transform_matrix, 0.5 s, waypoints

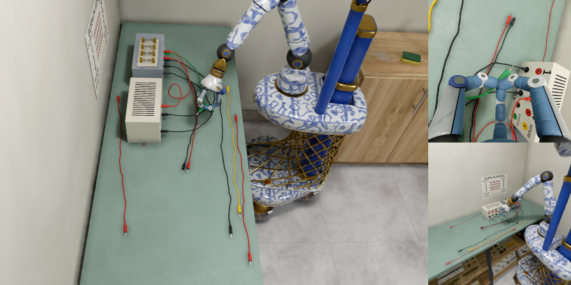R 467 260 134, 30 48 -82, 95 -13 28, 2, tips 0 -11 132, 5 2 129, -7 7 132. Base. Camera 438 1528 1397, -2 -65 -76, -100 -6 7
matrix: -0.028 0.952 0.305 0.467 0.867 -0.129 0.481 0.260 0.497 0.278 -0.822 0.134; gripper: 0.002; thumb: 0.000 -0.011 0.132; index: 0.005 0.002 0.129; middle: -0.007 0.007 0.132
base: 0.000 0.000 0.000

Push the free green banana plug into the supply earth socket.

matrix: 0.275 0.837 0.474 0.489 0.812 -0.466 0.351 0.190 0.515 0.288 -0.807 0.143; gripper: 0.000; thumb: 0.000 -0.002 0.127; index: -0.001 -0.001 0.125; middle: 0.003 -0.001 0.124
